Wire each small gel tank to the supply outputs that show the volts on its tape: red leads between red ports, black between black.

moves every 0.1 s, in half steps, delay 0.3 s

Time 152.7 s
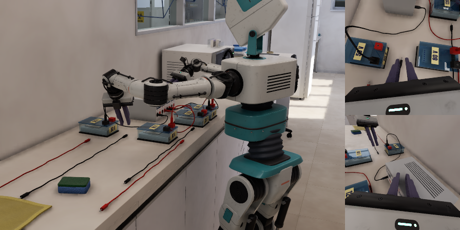C516 R482622800427550454447500585020e604600813 L445638710515586548598493483020e483582619

hold
L500500500500500500500
hold
hold
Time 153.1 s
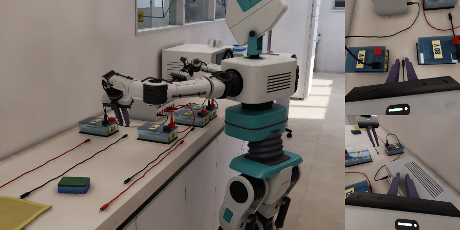C516 R482622800427550454447500585020e604600813 L445639710515586548596500471020e483582620

L500518500
L499536499500502500500
L499546499
L499546499
L499544499
L500536500
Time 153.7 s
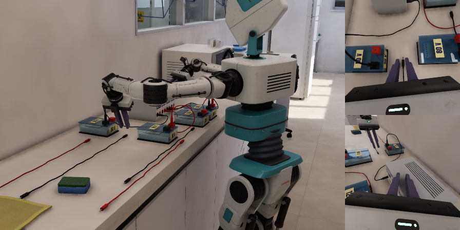C516 R482622800427550454447500585020e604600813 L445643710515586548595500470020e482582620

L500520500
L500506500499500501500
L500500500499500501480
hold
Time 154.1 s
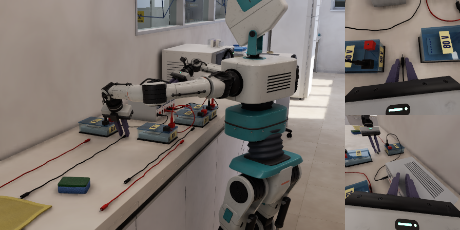C516 R482622800427550454447500585020e604600813 L444653710515586548595500470020e482583621

hold
hold
hold
hold
